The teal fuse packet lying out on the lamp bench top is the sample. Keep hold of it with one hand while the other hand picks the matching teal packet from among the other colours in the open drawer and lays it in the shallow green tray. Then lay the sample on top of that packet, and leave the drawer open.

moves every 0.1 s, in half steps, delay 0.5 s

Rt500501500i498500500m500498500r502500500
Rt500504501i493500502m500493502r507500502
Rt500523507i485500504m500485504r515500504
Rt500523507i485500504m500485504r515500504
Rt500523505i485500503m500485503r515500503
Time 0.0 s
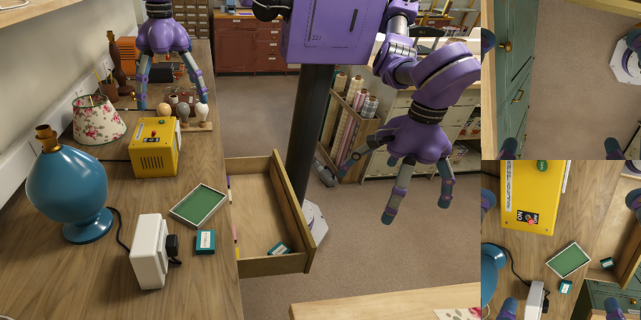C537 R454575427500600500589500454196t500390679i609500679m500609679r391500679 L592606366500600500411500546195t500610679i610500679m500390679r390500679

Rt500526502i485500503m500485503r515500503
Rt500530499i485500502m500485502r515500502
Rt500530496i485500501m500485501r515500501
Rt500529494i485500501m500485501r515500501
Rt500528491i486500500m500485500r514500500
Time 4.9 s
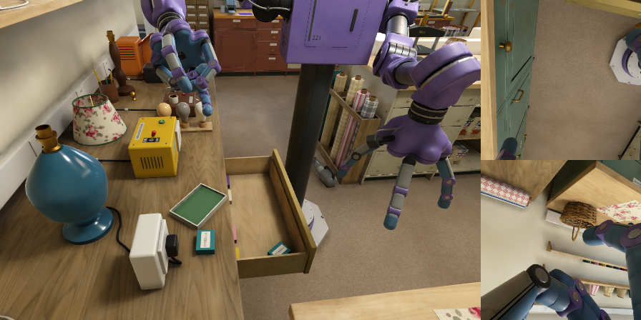C537 R480556374534547419589457513000t500534616i550500679m500494640r450500679 L592606366500600500411500546195t500610679i646500658m500390679r354500658

R461480488482520503500t500500504
R460484492485520503500t500500505m500494491
R461486493488520505500t500500506
R466488497489518504500
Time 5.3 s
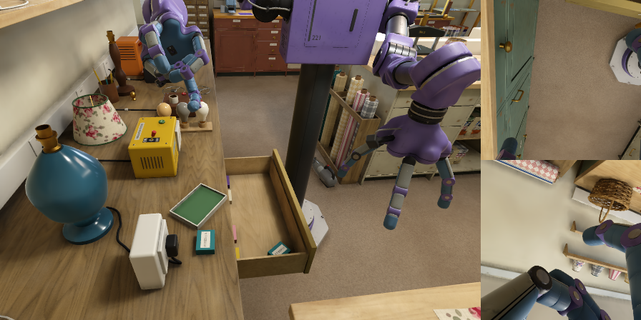C537 R473548367523529407591459510000t500535616i550500679m500494640r450500679 L592606366500600500411500546195t500610679i646500658m500390679r354500658

R469492500492516504500
R470494501493514505500
R476494501495512503500t500499504
R483496501496510502500t500499503
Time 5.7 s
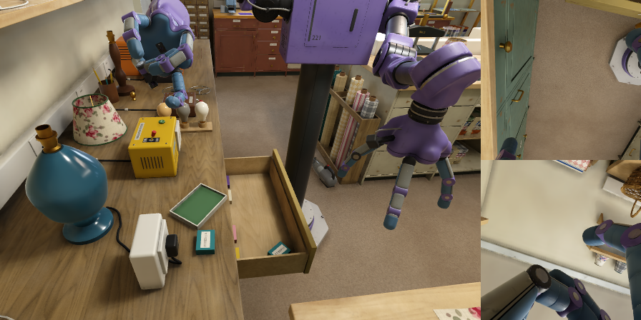C537 R464543364509517402592462502000t500534616i550500679m500493639r450500679 L592606366500600500411500546195t500610679i646500658m500390679r354500658

R487498503t500499504
R492500501499504502500
Rt500500505
Rt500500506
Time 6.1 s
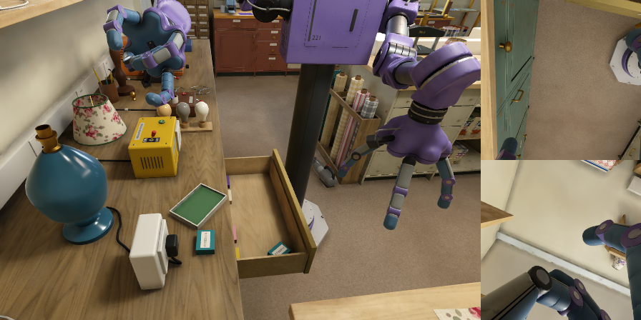C537 R456541363497511401593464493000t500535616i550500679m500494639r450500679 L592606366500600500411500546195t500610679i646500658m500390679r354500658

hold
hold
hold
R502500501t500499504
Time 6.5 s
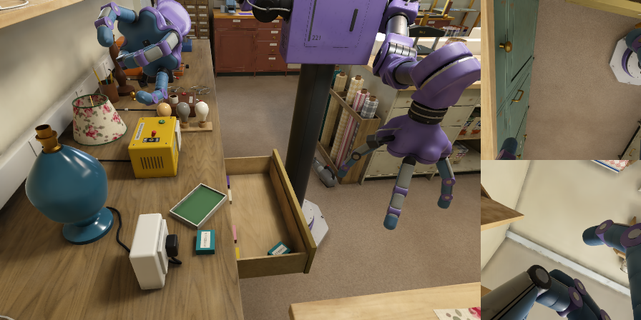C537 R453540364492508401593465490000t500534615i550500679m500493639r450500679 L592606366500600500411500546195t500610679i646500658m500390679r354500658

R505506504500500494500
R513514506503502484500
R525526511508504475500
R534534515511504468500t500500506
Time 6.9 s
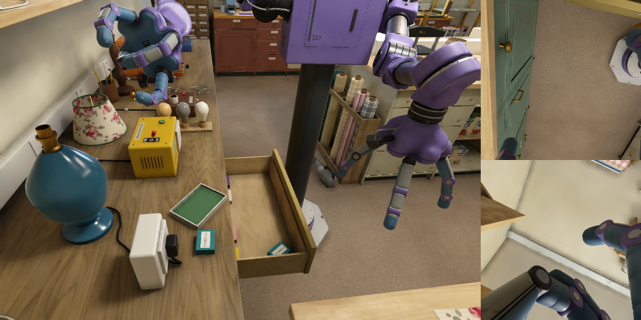C537 R453540363492508401593465489000t500535616i550500679m500494640r450500679 L592606366500600500411500546195t500610679i646500658m500390679r354500658

R536538517511504465500
R531534516511504468500
R525526511508502478500
R513514506505502488500
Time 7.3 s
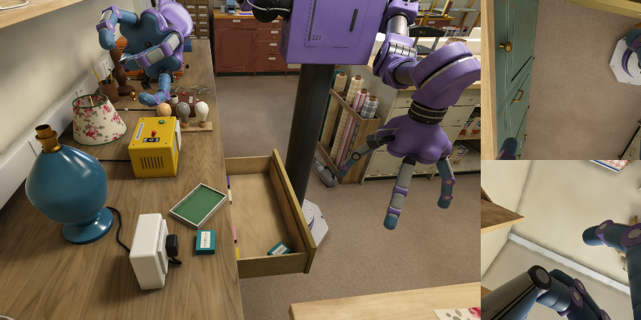C537 R454542364492510401591461488000t500535615i550500679m500494640r450500679 L592606366500600500411500546195t500610679i646500658m500390679r354500658

Rt500499504
hold
hold
Rt500499505
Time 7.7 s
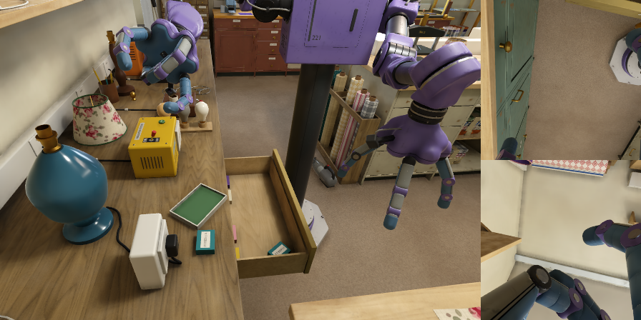C537 R461549368492519402579442482000t500535615i550500679m500494639r450500679 L592606366500600500411500546195t500610679i646500658m500390679r354500658

hold
R496504505498500499500t500500506
R495510509495500496500
R495512512491500495500
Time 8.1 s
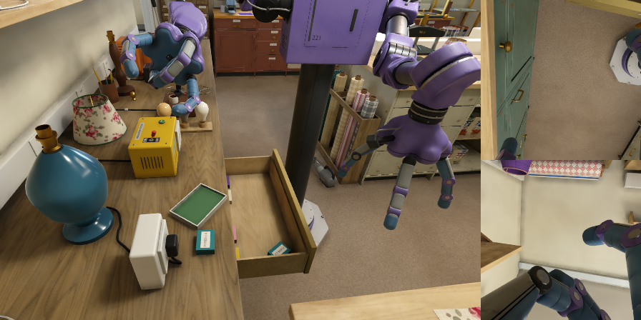C537 R463551368492522403576438480000t500535615i550500679m500494640r450500679 L592606366500600500411500546195t500610679i646500658m500390679r354500658

R495512512491502495500
R495512512493504496500t500499504
R499514510493504496500
R507518511493504496500
R508518512493508496500t500499505
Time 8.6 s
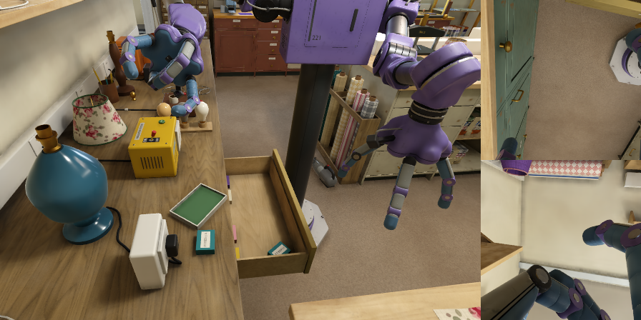C537 R463552369492521402575437481000t500535615i550500679m500494639r450500679 L592606366500600500411500546195t500610679i646500658m500390679r354500658

R505516509495510496500
R510516503501510496500t500500506
R514520496510510498500
R522526490517508499500
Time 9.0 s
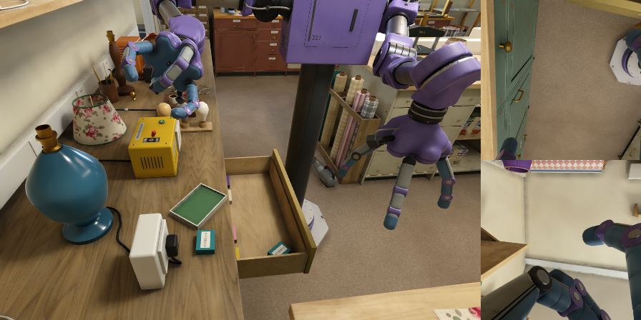C537 R462555372491516402573433483000t500535615i550500679m500494640r450500679 L592606366500600500411500546195t500610679i646500658m500390679r354500658

R526532485526504501500
R525536482533500501500t500499504
R517532483536496504500
R507528485536492504500
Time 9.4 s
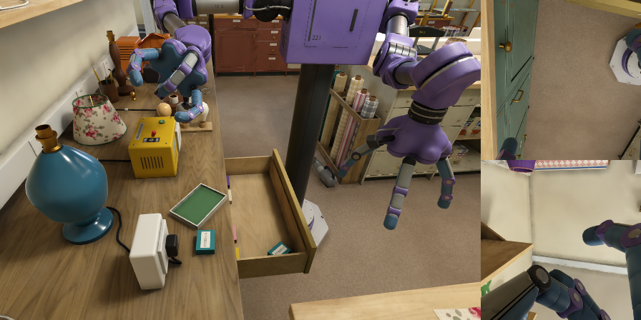C537 R462558374486513402570431481000t500535615i550500679m500493639r450500679 L592606366500600500411500546195t500610679i646500658m500390679r354500658

R507524485536488504500t500499505
R507522485534486503500t500499506
R509518484533482504500
R507516485532480506500
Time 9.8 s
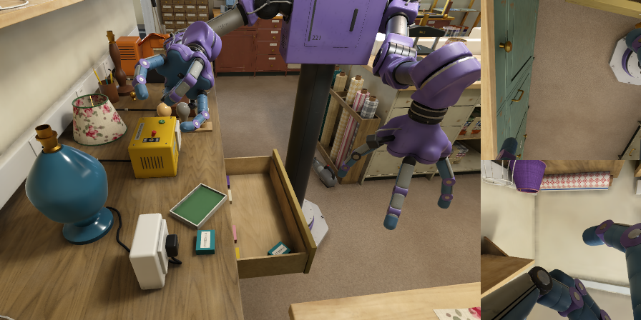C537 R465564372482528406569435468000t500535615i550500679m500494640r450500679 L592606366500600500411500546195t500610679i646500658m500390679r354500658

R506510490522486505500
hold
R500502500t500499505
Rt500499504
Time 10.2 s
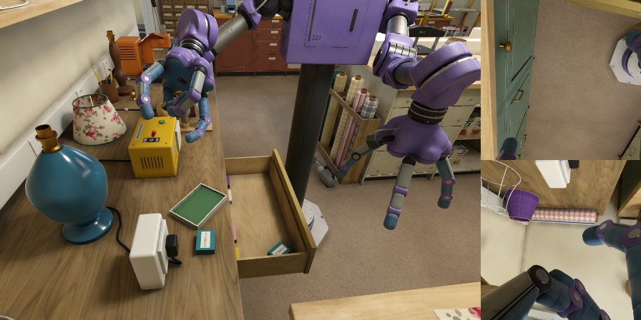C537 R467570369489551415574447459000t500535615i550500679m500493639r450500679 L592606366500600500411500546195t500610679i646500658m500390679r354500658

hold
R501504498504498501500t500499505
R505512491515488504500
R513520482525480508500t500500507m500494491
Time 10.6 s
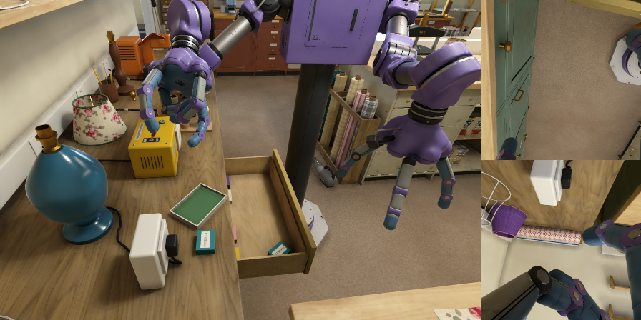C537 R469573367495563423580456459000t500535615i550500679m500494640r450500679 L592606366500600500411500546195t500610679i646500658m500390679r354500658

R518528476529478512500
R523536475530480514500
R526544475527480518500
R529552475527482520500t500499504
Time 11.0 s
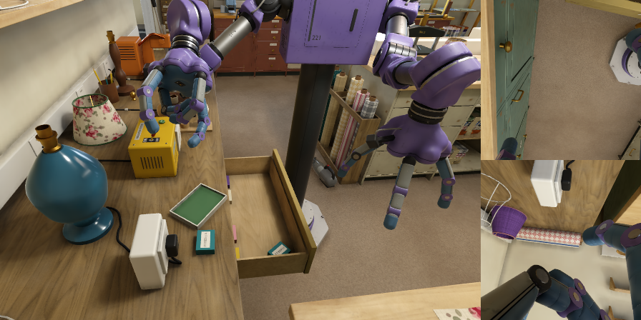C537 R469573367496565424581458459000t500534615i550500679m500493639r450500679 L592606366500600500411500546195t500610679i646500658m500390679r354500658

R533560476529484522500
R538564477529486522500
R536570478528488523500t500499505
R535572480528490523500t500499506
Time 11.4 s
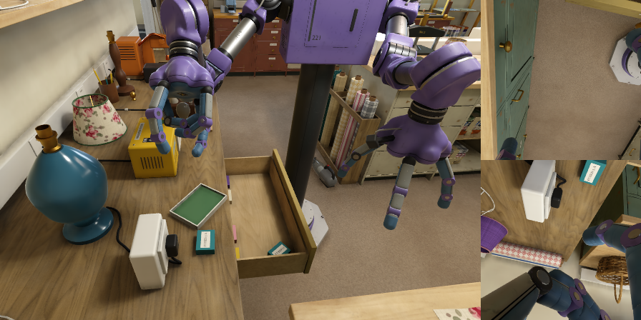C537 R473580363501579438590473466000t500535616i550500679m500494640r450500679 L592606366500600500411500546195t500610679i646500658m500390679r354500658

R533576483529492524500
R528576485528494526500t500500507
R523574485528494526500
R516572487529494524500
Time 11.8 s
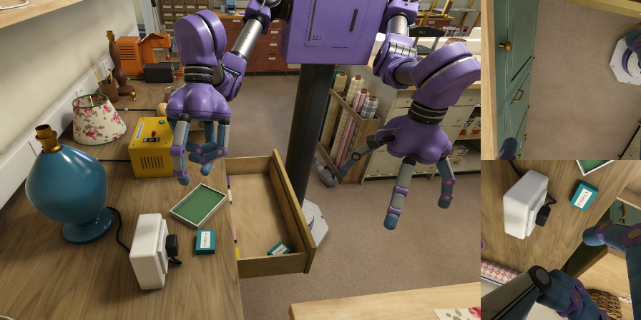C537 R480594358495589455596493474000t500535615i550500679m500493639r450500679 L592606366500600500411500546195t500610679i646500658m500390679r354500658

R505568488528494523500t500499504
R498558490525496521500
R495540493516498516500
R493522496508498509500t500499505
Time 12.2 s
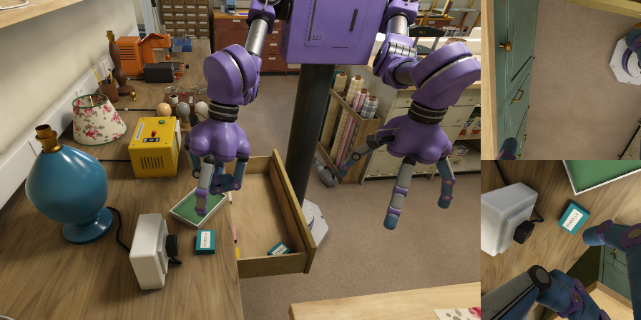C537 R486610355482595474597514482000t500535615i550500679m500494639r450500679 L592606366500600500411500546195t500610679i646500658m500390679r354500658

R494510500503500505500t500499506
hold
Rt500500507
R498500499
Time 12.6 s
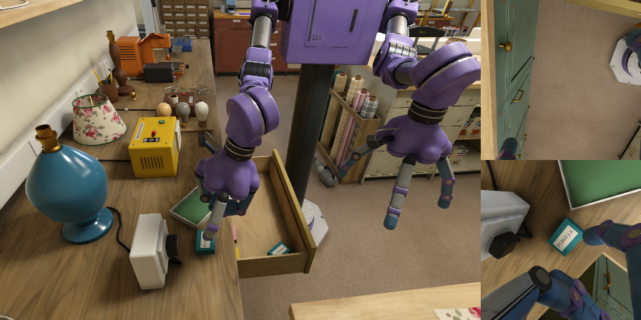C537 R487623354468595492595531490000t500535615i550500679m500494640r450500679 L592606366500600500411500546195t500610679i646500658m500390679r354500658

hold
Rt500498504m500494492 Lt500496500m500504500
R497508500m500494492 Lt500488500m500512500
R497518500 Lt500488500m500512500
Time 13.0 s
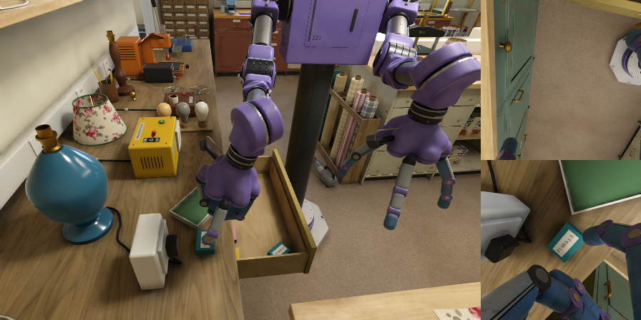C537 R486625354465594494594534492000t500535615i550500679m500493639r450500679 L592606366500600500411500546195t500610679i646500658m500390679r354500658

R494540498m500494492 Lt500491500m500511500
R493560496t500500505m500494491 Lt500494500m500511500
R491564498t500500506 Lt500495500m500511500
R491552498t500500507 Lt500495500m500511500
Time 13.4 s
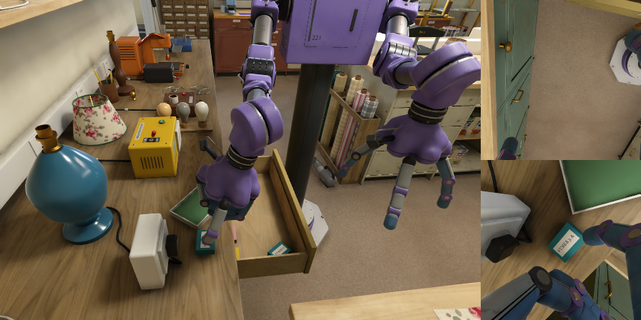C537 R486625353465594494594534491000t500535615i550500679m500494640r450500679 L592606366500600500411500546194t500607679i646500658m500393679r354500658

R494532498 Lt500493500m500511500
R497518497 Lt500492500m500511500
R498508499t500499504m500494492 Lt500492500m500511500
Lt500492500m500512500
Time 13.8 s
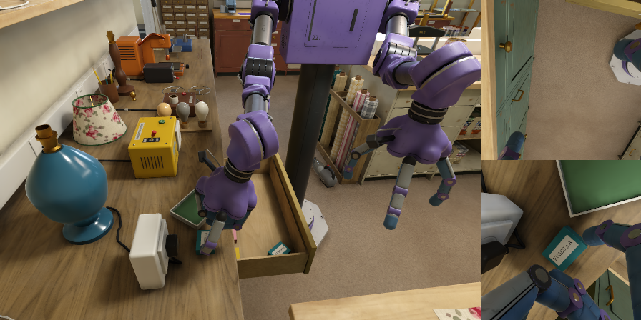C537 R485634353465594495594534491000t500535615i550500679m500493639r450500679 L592606366500600500411500546164t500593679i646500658m500409679r354500658

Lt500492500m500512500
Lt500492500m500512500
Rt500499505m500494491 Lt500492500m500512500
Rt500499506 Lt500492500m500512500
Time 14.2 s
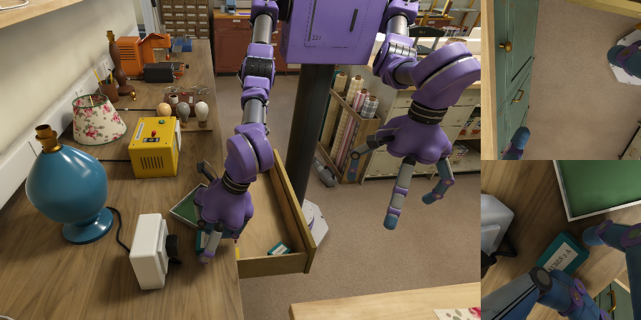C537 R483640353465594494594534491000t500535615i550500679m500494640r450500679 L592606366500600500411500546142t500585679i646500658m500423679r354500658

Rt500500507 Lt500489500m500512500
Ri493500500r507500500 Lt500488500m500506500
Ri495500501r505500501 Lt500488500m500506500
Rt500499504i494500501m500494492r506500501 Lt500487500m500504500
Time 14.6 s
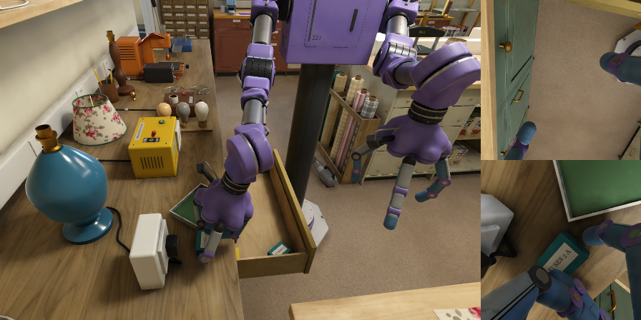C537 R483641353465594494594534491000t500535615i550500679m500493639r450500679 L592606366500600500411500546117t500574679i646500658m500437679r354500658

Ri493500500r507500500 Lt500495500m500502500
Rr508500499 Lt500495498i499500501m500510497r501500501
Ri492500500r508500499 Lt500495500i499500500m500501500r501500500
Rt500499505i493500499m500494491 Lt500493498i499500501m500507498r501500501
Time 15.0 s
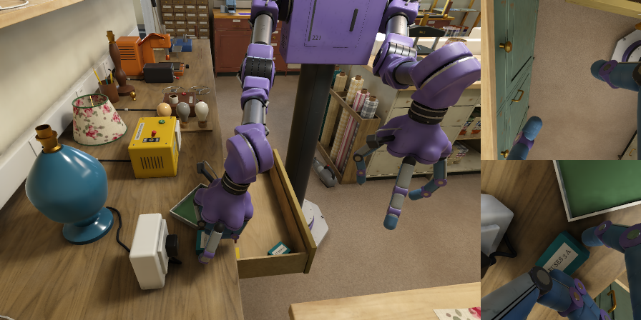C537 R483641353465594494594534491000t500535615i547500679m500494640r453500679 L592606366500600500411500546092t500560679i646500658m500449679r354500658

Rt500499506i491500498r507500499 Lt500488497i497500503m500514496r503500503
Rt500500507i489500496r510500497 Lt500500501i504500496m500497501r496500496
Ri488500496r511500496 Lt500503502i503500497r497500497
Rr512500496
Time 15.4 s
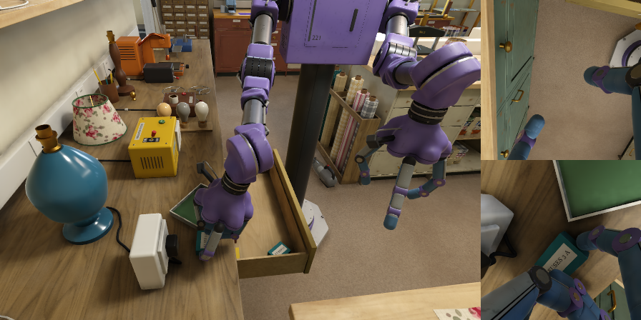C537 R483641353465594494594534491000t500535615i540500680m500493639r461500680 L592606366500600500411500546075t500551678i646500658m500456678r354500658

Rt500498504m500494492
hold
hold
R502496501 L500500500500500503500
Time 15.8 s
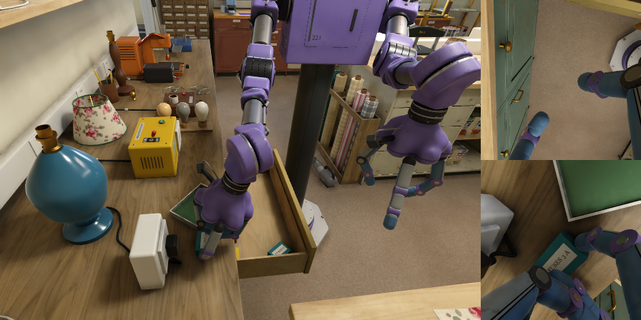C537 R483641353465594494594534491000t500535615i538500680m500493639r462500680 L592606366500600500411500546064t500544678i644500659m500460677r356500659

R503488500 L500500503502500507500
R506468500 L501502508504498514500
R509450502500500497500 L499502510506498524500
R513438503499502492500 L500504513508498531500
R516436506499502486500 L500506516510498535500
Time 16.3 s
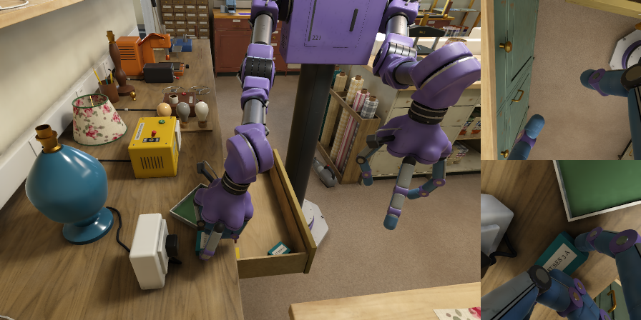C537 R483641353465594494594534491000t500534615i538500680m500493639r462500680 L592606366500600500411500546073t500546679i646500658m500454679r354500658

R527442515498502480500 L499506517512498536500
R538456524499502476500 L499506517512498536500
R549470528499502473500 L497506516510496537500
R555480533499502473500 L499506517510496537500
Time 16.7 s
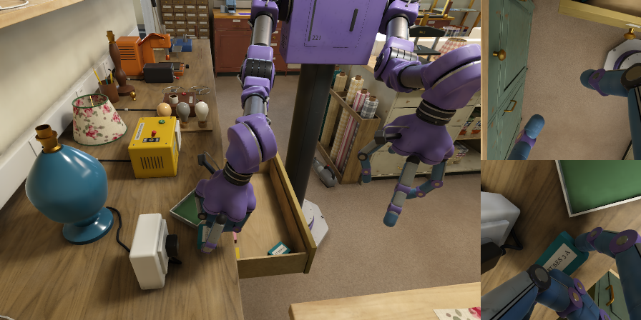C537 R485633353467594494594533491000t500534615i538500680m500493639r462500680 L591607368487599503412487545073t500546679i646500658m500454679r354500658

R560484537499502473500 L499506517512498539500
R561484536500502472500 L499506517512498539500
R561484536499502470500 L499508517512498536500
R560484537499502470500 L499508517512498536500
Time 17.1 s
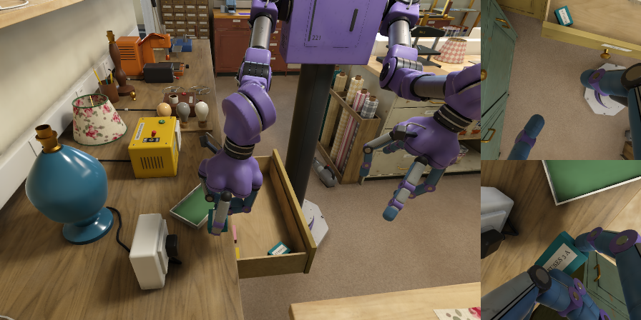C537 R492622356480598492598519490000t500534615i538500680m500493640r462500680 L590608372462592509417462542073t500546679i646500658m500454679r354500658

R560484537500502472500 L497506516510498537500
R561484536502502470500 L499510517510496537500
R561484536500502469500 L499508517510496537500
R561484536499502470500 L496508517510498537500
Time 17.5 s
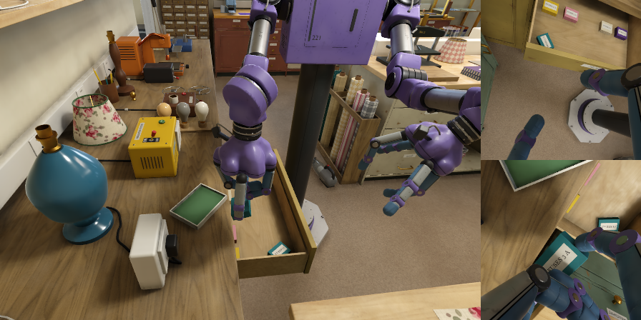C537 R506618364499599490599500488000t500534615i538500680m500492639r462500680 L589608376439578514430438536073t500546679i646500658m500454679r354500658

R561484536500502472500 L496510517510498537500
R561484536500502472500 L496508517510498537500
R561486536499502470500 L497510519510498537500
R561486536499502470500 L496508517510496537500
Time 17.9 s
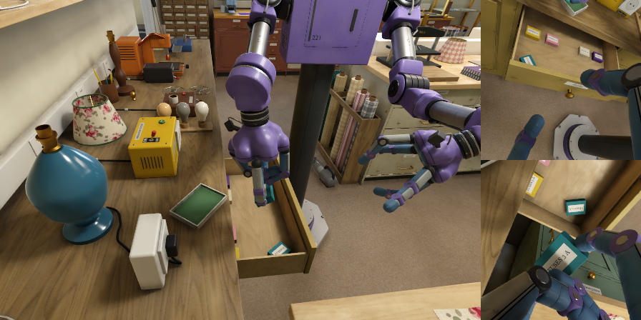C537 R519614372519597488597480487000t500534615i538500680m500493640r462500680 L588609380420558518448420530073t500546679i646500658m500454679r354500658

R563484537499500470500 L495510519512496536500
R563484537499500470500 L495510519512498536500
R564486536499502470500 L496510517510498537500
R563486534499502470500 L496510517510498537500
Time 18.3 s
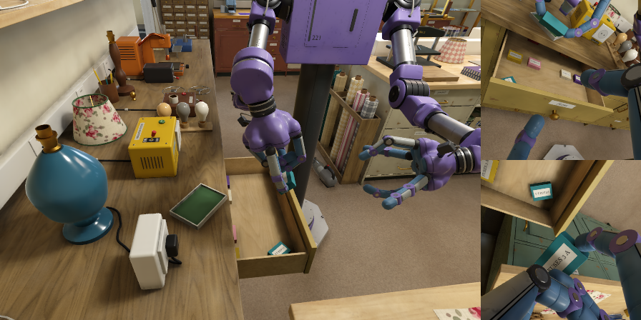C537 R533611380537592485591461486000t500534615i538500680m500492639r462500680 L586609383408533520471407523073t500546679i646500658m500454679r354500658

R563486534499500470500 L495508519510496537500
R562488531498500472500 L493506518510496535500
R557496522498502475500 L494508516510498532500
R549502513498502477500 L494506513508498528500
